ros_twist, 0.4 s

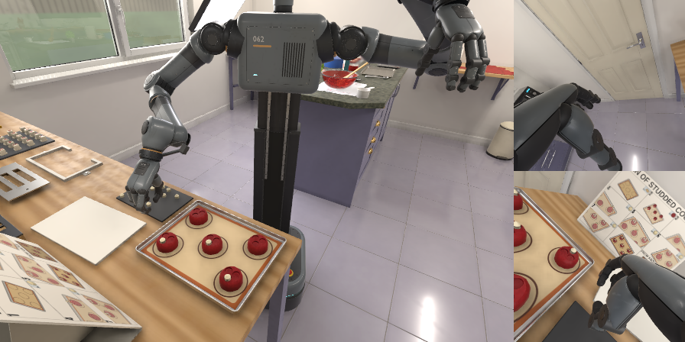R 515 -323 61, 1 1 -100, 98 -22 0, 15, tips 17 25 108, 26 68 109, 6 43 74, -13 40 66. L 440 358 445, 0 -2 -100, -97 -24 1, 96, tips 17 13 122, 29 -106 123, 6 -107 125, -18 -107 121. Base. Camera 1081 56 572, -84 -11 -53, -14 99 2

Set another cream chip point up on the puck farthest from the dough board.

right_twist: {linear: {x: -0.132, y: -0.114, z: -0.052}, angular: {x: -0.01, y: -0.01, z: 0.08}}
right_gripper: {position: 0.014}
right_thumb: {thumb_x: 0.000, thumb_y: 0.000, thumb_z: 0.000}
right_index: {index_x: 0.000, index_y: 0.000, index_z: 0.000}
right_middle: {middle_x: 0.000, middle_y: 0.000, middle_z: 0.000}
right_ring: {ring_x: 0.000, ring_y: 0.000, ring_z: 0.000}
left_twist: {linear: {x: 0.000, y: 0.000, z: 0.000}, angular: {x: 0.00, y: 0.00, z: 0.00}}
left_gripper: {position: 0.096}
left_thumb: {thumb_x: 0.000, thumb_y: 0.000, thumb_z: 0.000}
left_index: {index_x: 0.000, index_y: 0.000, index_z: 0.000}
left_middle: {middle_x: 0.000, middle_y: 0.000, middle_z: 0.000}
left_ring: {ring_x: 0.000, ring_y: 0.000, ring_z: 0.000}
cmd_vel: {linear: {x: 0.000, y: 0.000}, angular: {z: 0.000}}
